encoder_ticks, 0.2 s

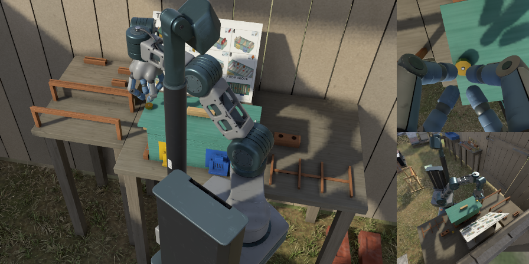R joints -36 -65 34 56 64 90 152, 178 524 235, 0 0 -100, -42 -91 0, 23, tips 0 -22 155, 19 0 155, 0 19 154, -19 0 154. Torso joints 572. Base. Camera -606 -364 1223, 54 46 -70, 66 -75 2
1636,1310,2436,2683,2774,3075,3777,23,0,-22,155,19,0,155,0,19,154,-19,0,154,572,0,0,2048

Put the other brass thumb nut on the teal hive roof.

1629,1314,2433,2687,2752,3075,3757,3,0,-15,151,8,0,150,0,8,149,-8,0,149,572,0,0,2048
